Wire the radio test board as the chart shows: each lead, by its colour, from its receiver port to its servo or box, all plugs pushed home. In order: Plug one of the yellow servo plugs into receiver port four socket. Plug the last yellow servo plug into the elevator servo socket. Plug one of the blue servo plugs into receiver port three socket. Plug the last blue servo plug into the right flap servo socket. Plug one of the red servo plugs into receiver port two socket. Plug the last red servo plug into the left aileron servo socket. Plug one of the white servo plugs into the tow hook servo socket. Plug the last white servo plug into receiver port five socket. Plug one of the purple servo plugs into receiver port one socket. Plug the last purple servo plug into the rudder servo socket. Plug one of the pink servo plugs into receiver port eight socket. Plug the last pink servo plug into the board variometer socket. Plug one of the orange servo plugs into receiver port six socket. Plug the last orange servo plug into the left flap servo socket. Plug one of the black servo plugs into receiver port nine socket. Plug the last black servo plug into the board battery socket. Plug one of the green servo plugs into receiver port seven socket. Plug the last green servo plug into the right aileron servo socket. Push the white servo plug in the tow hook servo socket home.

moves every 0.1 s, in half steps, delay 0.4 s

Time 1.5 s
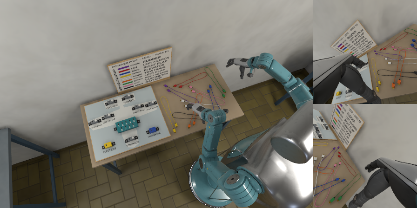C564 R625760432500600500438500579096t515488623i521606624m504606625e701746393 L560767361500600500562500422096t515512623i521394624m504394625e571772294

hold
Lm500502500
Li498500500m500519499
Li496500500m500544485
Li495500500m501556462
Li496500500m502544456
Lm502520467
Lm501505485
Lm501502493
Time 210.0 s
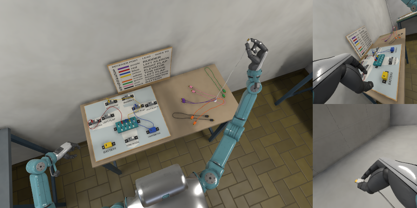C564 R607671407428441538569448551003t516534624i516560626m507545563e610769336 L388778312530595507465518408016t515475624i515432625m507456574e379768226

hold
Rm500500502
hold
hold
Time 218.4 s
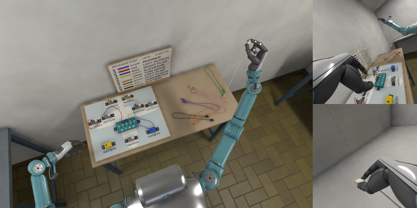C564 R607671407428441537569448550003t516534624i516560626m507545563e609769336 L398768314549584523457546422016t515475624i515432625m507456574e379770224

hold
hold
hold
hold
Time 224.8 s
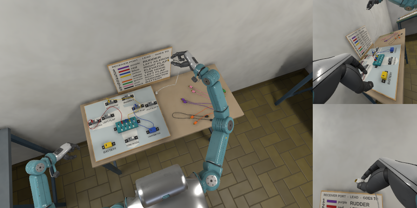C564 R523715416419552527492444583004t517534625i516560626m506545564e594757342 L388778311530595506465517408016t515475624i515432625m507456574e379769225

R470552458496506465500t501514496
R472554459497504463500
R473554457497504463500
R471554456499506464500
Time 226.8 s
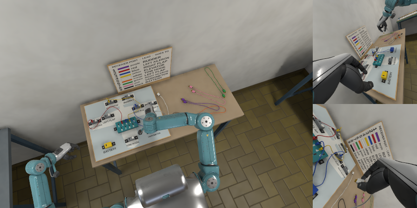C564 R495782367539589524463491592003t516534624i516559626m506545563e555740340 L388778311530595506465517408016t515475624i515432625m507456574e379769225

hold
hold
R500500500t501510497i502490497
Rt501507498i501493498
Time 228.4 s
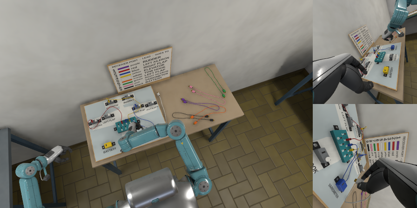C564 R474800350559578521465501594004t516533625i516560626m506545565e524742330 L375778306530595506465517408016t515475624i515432625m507456574e365769220

hold
hold
hold
hold
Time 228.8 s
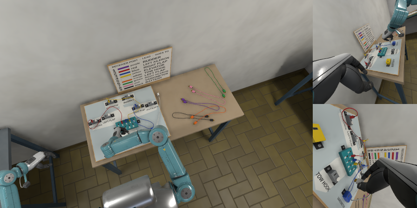C564 R452800343559578521465501594004t516533625i516560626m506545565e502742323 L353778299531595507465518408016t515475624i515432625m507456574e344769213

hold
hold
hold
hold
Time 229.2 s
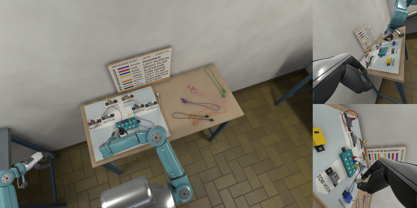C564 R453800343559578521465501594004t516533625i516560626m506545565e502742323 L353778299530595506465517408016t515475624i515432625m507456574e344769213

R498538499e491532511
R497574498e487562520 Le500500500
R496580500e491572522
R498562499e492562516
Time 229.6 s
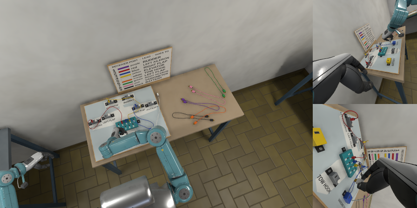C564 R453800343559578521465501594004t516533625i516560626m506545565e502742323 L353778299530595506465517408016t515475624i515432625m507456574e344769213

R498546499e497552512
R498534499e501544510
R500520500e501526506
Re501512503
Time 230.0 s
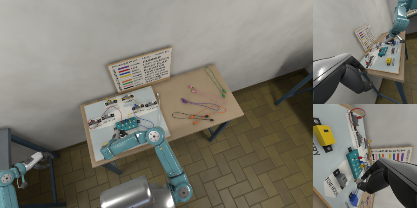C564 R452813343559578521465501594004t516533625i516560626m506545565e500755327 L353778299530595506465517408016t515475624i515432625m507456574e344769213

hold
hold
hold
hold
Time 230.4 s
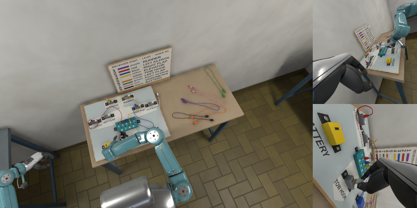C564 R452819343559578521465501594004t516533625i516560626m506545565e500762329 L353778299530595506465517408016t515475624i515432625m507456574e344769213

hold
hold
hold
hold
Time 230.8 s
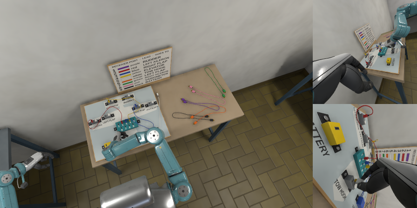C564 R452819343559578521465501594004t516533625i516560626m506545565e500762329 L353778299530595506465517408016t515475624i515432625m507456574e344769213

hold
hold
hold
hold
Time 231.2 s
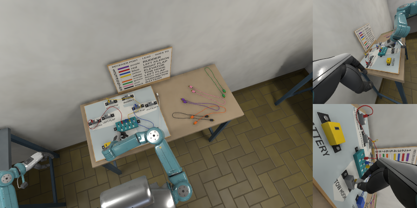C564 R452819343559578521465501594004t516533625i516560626m506545565e500762329 L353778299530595506465517408016t515475624i515432625m507456574e344769213

hold
hold
hold
R499502502502498489500e490510496
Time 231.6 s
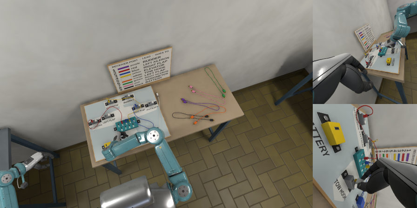C564 R452819343559578521465501594004t516533625i516560626m506545565e500762329 L353778299530595506465517408016t515475624i515432625m507456574e344769213

R497504501504498482500e479522492
R497506501505498477500
R497504501505498477500
R500502500504498486500
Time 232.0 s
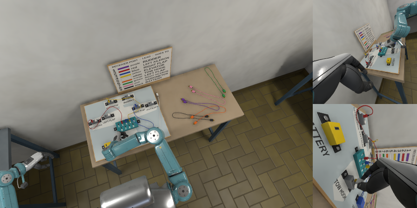C564 R452819343559578521465501594004t516533625i516560626m506545565e499762328 L353778299530595506465517408016t515475624i515432625m507456574e344769213

hold
hold
hold
hold
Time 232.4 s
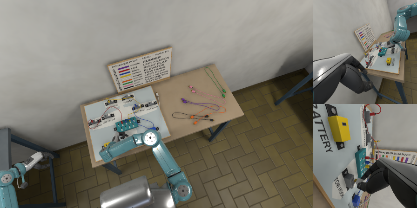C564 R452820343571567524464504593004t516533625i516560626m506545565e494765326 L353778299530595506465517408016t515475624i515432625m507456574e344769213

hold
hold
hold
hold
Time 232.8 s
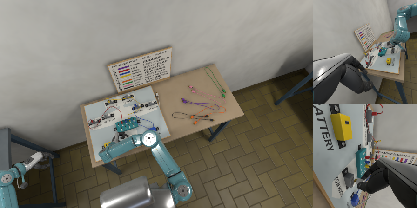C564 R452820343571566525464504593004t516533625i516560626m506545565e494765326 L353778299530595506465517408016t515475624i515432625m507456574e344769213

hold
hold
hold
hold
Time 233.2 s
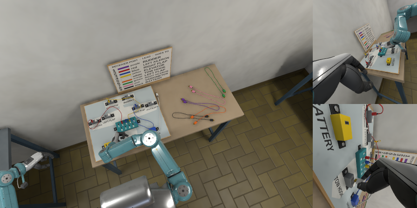C564 R452820343571566525464504593004t516533625i516560626m506545565e494765326 L353778299530595506465517408016t515475624i515432625m507456574e344769213

hold
hold
hold
Rt501509497i501494498
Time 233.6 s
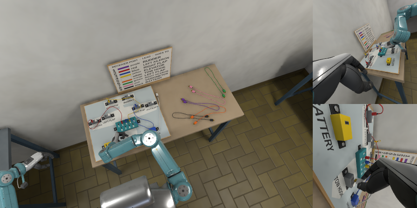C564 R452820343571566525464504593004t516533625i516560626m506545565e494765326 L353778299530595506465517408016t515475624i515432625m507456574e344769213

hold
hold
R498506499501502498500
R498512499502506497500
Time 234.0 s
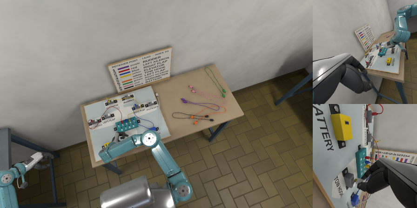C564 R452820343571566525464504593004t516533625i516560626m506545565e494765326 L353778299530595506465517408016t515475624i515432625m507456574e344769213

R497512501502506497500e486504492
R499510502t501507499i501492498
R500506500494502499500
R500504500490504496500
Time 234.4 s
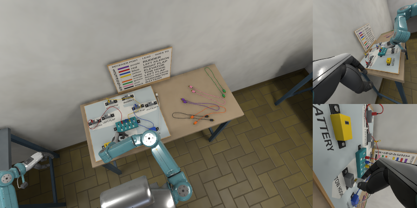C564 R452820343572565524465504594003t517534624i516561626m506545565e493766325 L353778299530595506465517408016t515475624i515432625m507456574e344769213

R500504500504506500500
R500504500519506507500e491490492
R501504498515504507500t500508497
R500502500503504502500t501510497i501490497
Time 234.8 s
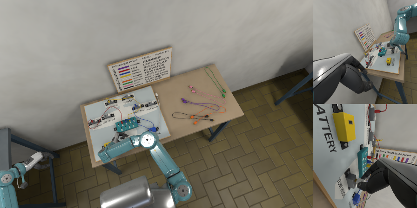C564 R452822343574565521468506594004t517534625i516561626m506545565e492766325 L353778299530595506465517408016t515475624i515432625m507456574e344769213

R502504501494500499500t502511497i502489497m500500499
R500504500489498495500t503512496i502488496
R502502501490498496500t503513496i502486496m500500498
Rt503514495i502485495
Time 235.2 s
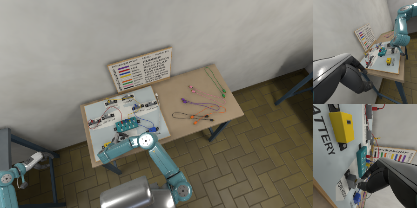C564 R452823343573565523471498596003t516534625i516561626m506545565e490765323 L353778299530595506465517408016t515475624i515432625m507456574e344769213

hold
hold
R503504499499506502500t502518494i503481493
R504506498501512506500t503519493
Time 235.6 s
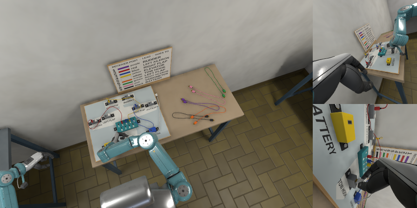C564 R452823343574565520471504596003t516535625i515560626m507545563e491765324 L353778299530595506465517408016t515475624i515432625m507456574e344769213

R502508497510514506500i504480492e488502493
R501510498517514506500e482494487
R500510496516504505500
R501512494508492503500
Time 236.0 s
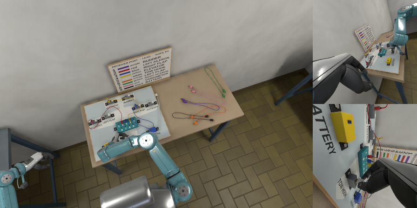C564 R452823343573565518473503596002t516535624i515560626m507545563e490766324 L353778299530595506465517408016t515475624i515432625m507456574e344769213

R503510495494484499500e516506512
R504510498484482495500e524510518
R506510499484492495500e516514512
R504510498490504496500t506518493e501514503
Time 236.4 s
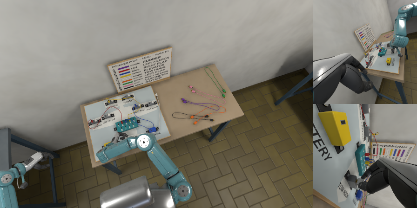C564 R452823342572566522478492597002t514536624i518560626m507545563e488765322 L353778299530595506465517408016t515475624i515432625m507456574e344769213

R503510499503514502500e486502492
R501508498513520506500e477494483
R501506498508512503500
R501506498496498500500
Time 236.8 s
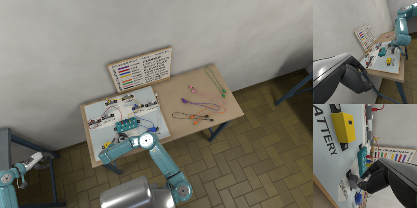C564 R452824342572566522471499596002t515536624i517561626m507545563e491766324 L353778299530595506465517408016t515475624i515432625m507456574e344769213

R501504498490486496500e516506512
R502500497492482497500e523508517
R501500498494484499500
R501498498494488499500e513508510
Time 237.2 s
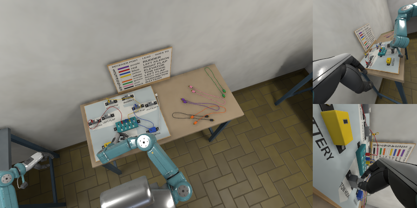C564 R452824343572566520480493598002t515536624i518561626m507545563e488765322 L353778299530595506465517408016t515475624i515432625m507456574e344769213

hold
hold
R498500499
Rt504516494i501481493
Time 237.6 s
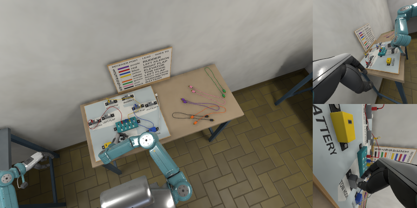C564 R452824343571566525469498595002t517536624i518561626m507545563e492766325 L353778299530595506465517408016t515475624i515432625m507456574e344769213

Rt504518493i501480492
hold
Rt504517494i502482494
Rt504519493i503481493
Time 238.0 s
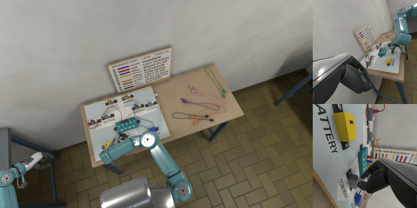C564 R452824343571566525467499594002t518535624i518560626m507545563e492767325 L353778299530595506465517408016t515475624i515432625m507456574e344769213

R500500500501500503500t503514495i502486495
R502498501496500514500t501505499i501495499e524506515
R503496502490500527500t500499500i500501500
R505496503488500535500t500499500i500501500e554482527
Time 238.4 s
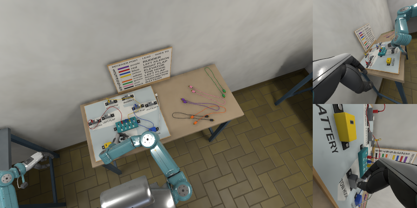C564 R452824342571566525467500594002t518535624i515560626m507545563e492767325 L353778299530595506465517408016t515475624i515432625m507456574e344769213

R505496503487500536500t501499500i500502500e555464522
R506496501485502535500t501498500i500502500
R506496501485502535500t500495499i499505499m500500502
R507492504488500535500t499495499
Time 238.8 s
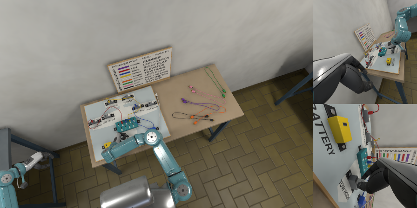C564 R452824343558579521467499594005t517533625i515562626m507545563e500766329 L353778299530595506465517408016t515475624i515432625m507456574e344769213

R510488504488500535500t498496500m500499507e568500519
R510486504486500534500i500501500m500499504e572500517
R510486504485500535500m500500507
R510488504487500536500t499500500m500500505
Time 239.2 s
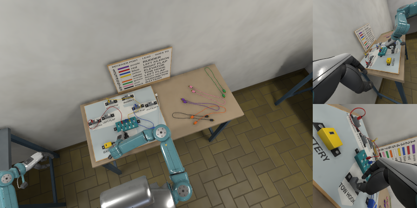C564 R453823343535593513467499594011t517529624i515565625m507544564e513764334 L353778299531595506465517408016t515475624i515432625m507456574e344769213

R507488504489500533500m500500505e564528507
R505494503493500519500
R502498501m500500502
R500500500499500502500
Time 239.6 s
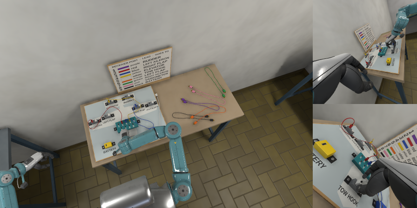C564 R454820343509600503467500594013t516527624i515567625m507543571e529765337 L353778299531595506465517408016t515475624i515432625m507456574e344769213

hold
hold
hold
hold
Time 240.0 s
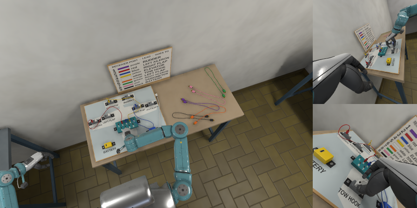C564 R454819343500600500467500594013t515527624i515567625m507543574e534768337 L353778299531595506465517408016t515475624i515432625m507456574e344769213

hold
hold
hold
R500502500
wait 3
Rt499505500i500495500
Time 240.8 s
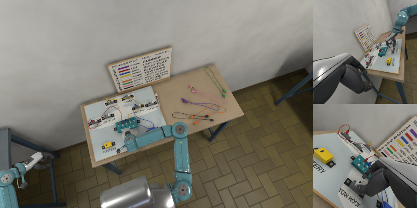C564 R454819343500600500467500594013t515527624i515567625m507543574e534768337 L353778299530595506465517408016t515475624i515432625m507456574e344769213

R499502497
hold
Rt500504500i500495500
Rt500504500i500495500
Rt500502500i500497500
R500502500t501510497i502490497m500500499
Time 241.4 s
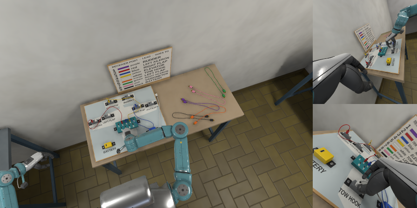C564 R454820343500600500467500594007t515531624i515563625m507543574e534768337 L353778299530595506465517408016t515475624i515432625m507456574e344769213

R500506500t500501500i500499500m499500500
R500506500t501507498i501493498m500500499
R500506500t501512496i502487495m500500497
R502510501497500498500t502516494i503484493
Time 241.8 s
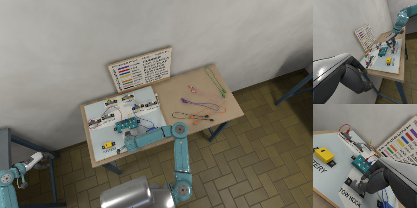C564 R454820343500600500467500594001t515535624i516559626m507543574e534768337 L353778299530595506465517408016t515475624i515432625m507456574e344769213

R503512499t501513495i502486494m500500497
R502514497500500500500t501510496i502488495m500500497
R503516495504500500500t501509497i502490496m500500497
R503518495499500497500t501507498i502491497m500500497
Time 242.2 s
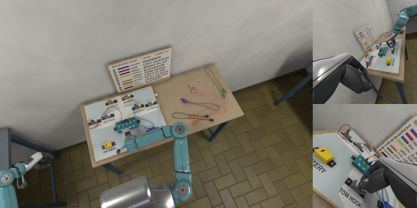C564 R454820343499600500467500594000t515539623i516555625m507543572e534769337 L353778299530595506465517408016t515475624i515432625m507456574e344769213

R501520498492500497500m500500497
R501520498494500499500t501506498i501492497m500500497
R500520496498500499500m500500497
R500518496i501493498m500500497
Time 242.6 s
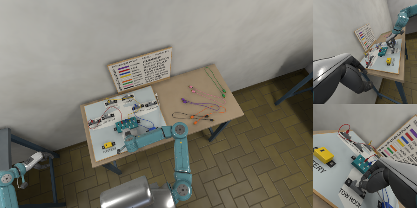C564 R454821343499600502467498594000t515540623i516555624m507544569e534769337 L353778299530595506465517408016t515475624i515432625m507456574e344769213

R501512498t501506498
R501508498t501507498m500501498
R501504498t501506498
Rt501505499i501494498
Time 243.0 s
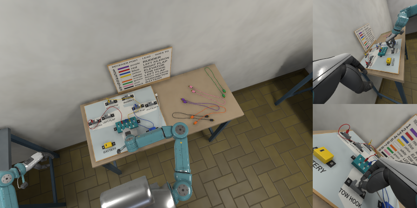C564 R454821343499600501468499595000t515539623i516554624m507544565e534770337 L353778299530595506465517408016t515475624i515432625m507456574e344769213

Rt500503499i500495498
Rt500502500i500497499m500500501
Rt500501500i500498499m500500502
Ri500499500m500499504
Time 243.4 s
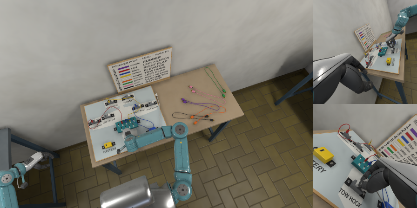C564 R454821343499600500467500595000t515539623i517554625m507545563e534769337 L353778299530595506465517408016t515475624i515432625m507456574e344769213

R501504498t501500500m500500502
R500500500t500497500i500502500m500500502
R500498500t500492501i499508501m500501504
R500496500t500488500i499512500m499500505
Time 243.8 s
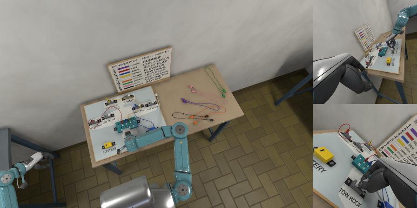C564 R454821343499600500467500595000t515539624i516555625m507545564e534769337 L353778299530595506465517408016t515475624i515432625m507456574e344769213

R500490500i499511500m499501504
R500480500t500494500m500500502
R502468501m500500502
R506448501
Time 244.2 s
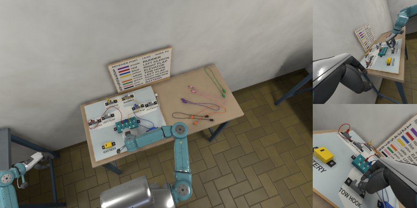C564 R454820343500600500467500595003t515534624i516559625m507545568e534769337 L353778299530595506465517408016t515475624i515432625m507456574e344769213

R515430502500498500500e518458494
R535422508501490503500m500499501e550456491
R555422513500484507500
R574432520498478511500m500499501
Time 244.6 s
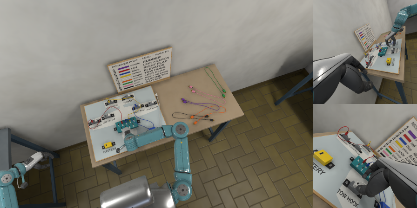C564 R454813343500600500467500595015t515526624i515568625m506545572e535766337 L353778299530595506465517408016t515475624i515432625m507456574e344769213

R587446523498474511500m500500501
R596458524497472512500m500500501
R600468525497472512500
R602476526500472512500
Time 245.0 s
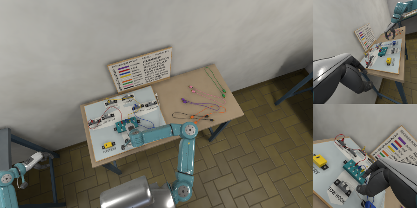C564 R465797346495600499457498590015t515526624i515568625m506544573e551759334 L353778299531595506465517408016t515475624i515432625m507456574e344769213

R602480529500472512500
R602482529498474511500
R603484527498474511500
R603484527498474511500
